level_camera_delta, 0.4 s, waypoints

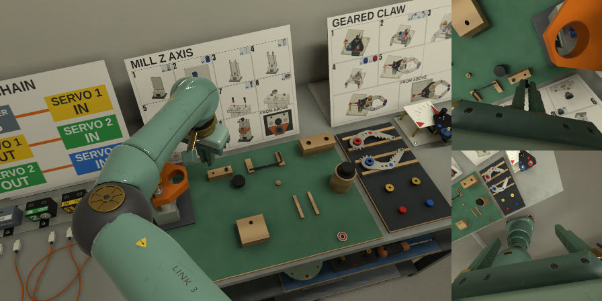R 497 311 296, 0 100 0, 100 0 2, 110. L -90 628 421, 0 100 1, -91 0 42, 9. Base. Camera 737, -6 82 58, 100 7 0

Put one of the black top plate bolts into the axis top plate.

R500500500 L470411474499442499491 B500500500
